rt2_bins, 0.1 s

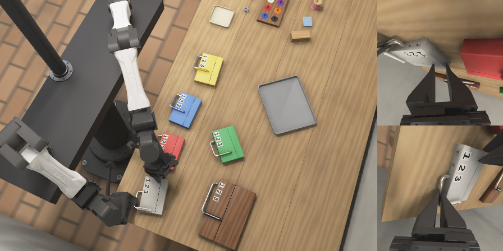R 411 -306 21, 51 14 -85, 77 36 52, 5. L 458 -206 28, 57 -42 -70, 23 90 -36, 22. Camera 698 -394 1372, -16 28 -95, 91 42 -3

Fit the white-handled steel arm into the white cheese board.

0 124 127 128 128 129 127 255 128 128 128 128 128 128 183
